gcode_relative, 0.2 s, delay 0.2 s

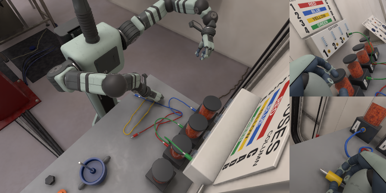R 352 146 9, -10 41 -91, 97 24 0, 3, tips 14 27 90, 16 47 91, 5 37 56, -8 34 51. L 467 303 284, -2 -53 -85, -76 57 -33, 14, tips 14 -21 90, 14 -58 92, 6 -36 63, -8 -34 55. Base. Camera 675 -316 861, -38 40 -83, 75 66 -3

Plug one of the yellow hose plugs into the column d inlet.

T1 G91 G1 X0.1 Y0.1 Z1.8 A0.0 B0.0 C0.0 S0.0
T1 M100 (index) 0.2 -1.1 -0.3
T1 M100 (middle) 0.0 0.0 -1.5
T1 M100 (ring) 0.0 0.0 -1.2
